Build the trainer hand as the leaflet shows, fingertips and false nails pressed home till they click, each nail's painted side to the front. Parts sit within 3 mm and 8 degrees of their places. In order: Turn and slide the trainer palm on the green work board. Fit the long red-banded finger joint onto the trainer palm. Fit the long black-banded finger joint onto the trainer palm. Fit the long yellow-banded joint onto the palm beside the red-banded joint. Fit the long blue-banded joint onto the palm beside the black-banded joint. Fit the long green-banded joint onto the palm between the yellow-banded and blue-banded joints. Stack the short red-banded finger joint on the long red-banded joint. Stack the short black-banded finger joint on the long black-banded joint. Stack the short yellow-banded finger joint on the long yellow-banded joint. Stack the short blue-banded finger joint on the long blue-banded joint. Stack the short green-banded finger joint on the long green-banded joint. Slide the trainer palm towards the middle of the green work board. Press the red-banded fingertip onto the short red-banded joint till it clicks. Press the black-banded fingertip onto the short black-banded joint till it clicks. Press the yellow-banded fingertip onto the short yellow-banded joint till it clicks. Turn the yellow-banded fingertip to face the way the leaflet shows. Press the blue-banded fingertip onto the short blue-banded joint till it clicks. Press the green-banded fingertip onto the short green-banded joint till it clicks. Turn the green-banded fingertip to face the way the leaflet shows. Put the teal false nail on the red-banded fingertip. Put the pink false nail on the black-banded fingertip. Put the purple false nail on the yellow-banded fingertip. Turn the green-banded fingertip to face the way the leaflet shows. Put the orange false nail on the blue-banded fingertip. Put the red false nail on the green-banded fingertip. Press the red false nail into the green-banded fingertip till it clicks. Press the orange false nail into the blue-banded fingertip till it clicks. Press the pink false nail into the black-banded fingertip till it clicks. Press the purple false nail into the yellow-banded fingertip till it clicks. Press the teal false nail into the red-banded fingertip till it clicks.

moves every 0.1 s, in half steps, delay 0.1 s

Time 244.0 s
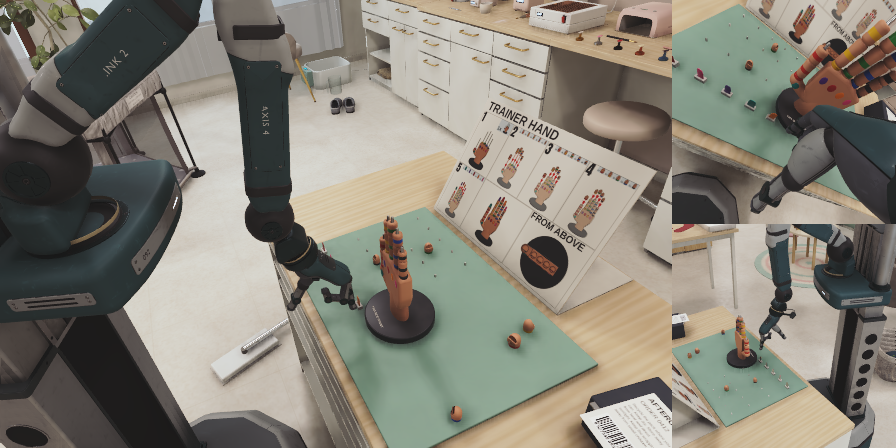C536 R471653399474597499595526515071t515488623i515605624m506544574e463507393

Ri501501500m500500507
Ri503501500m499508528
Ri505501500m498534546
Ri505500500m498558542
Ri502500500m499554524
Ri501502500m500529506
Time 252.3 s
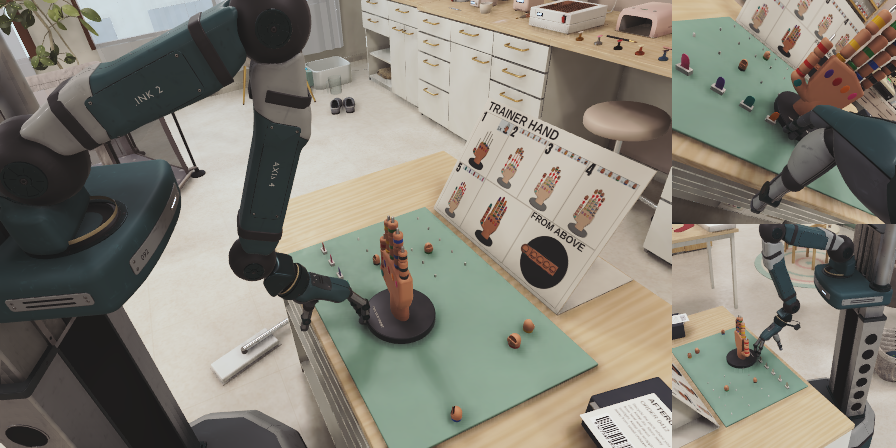C536 R475664400500600504599500515096t515488623i521603625m505600627e473527395

Ri500513494m497526492
Ri500513494m497526492
Ri500512495m498525492
hold
R522500504i501510495
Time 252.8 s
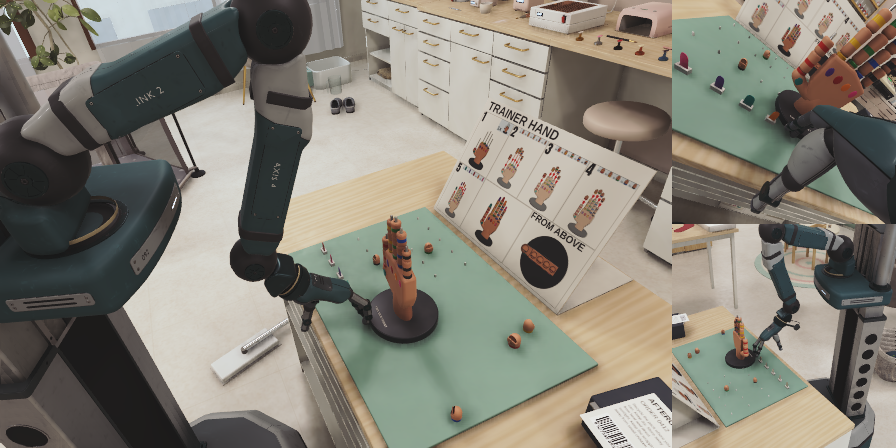C536 R475664400499600504599500515096t515488623i520608623m504606626e473527395

R533500505
R541500506i501508497
R539498507i502505498
R537498507i502502499
R537498507502500498500m500517493
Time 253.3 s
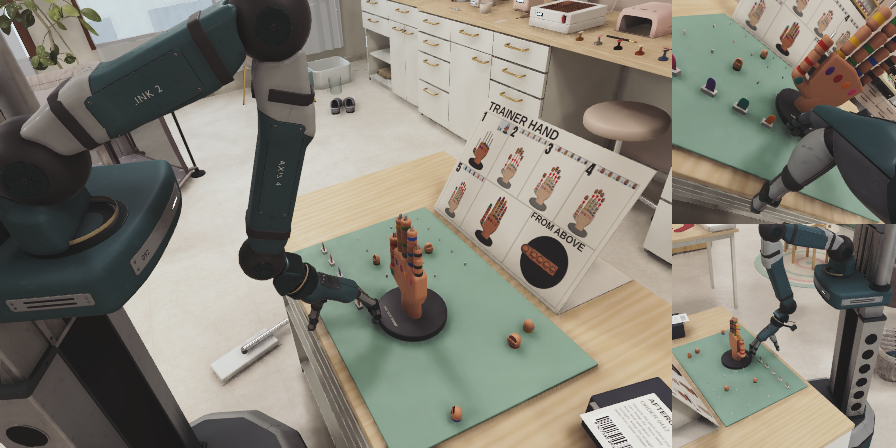C536 R480664400499600504599501514096t515488623i520610622m502610625e473526394

R539498509i502501499m501517493
R541500508500500498500i502501499m501518493
R539498509i502499501m502519494
R539498509500500500500i501498501
R535500509i500495502m502521494
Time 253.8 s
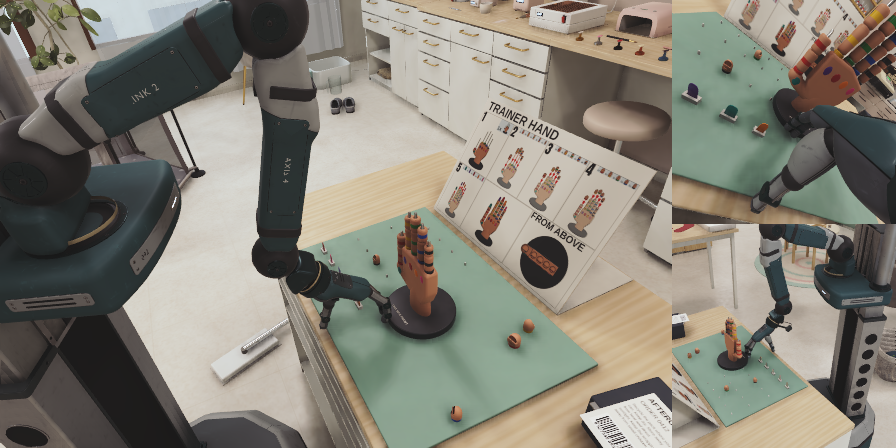C536 R486664400499600504599500513096t515488623i522606623m503606625e472524393

Ri499495502
R513500509i499498502m503521494
Ri499502500
Ri500504499
Ri500503499
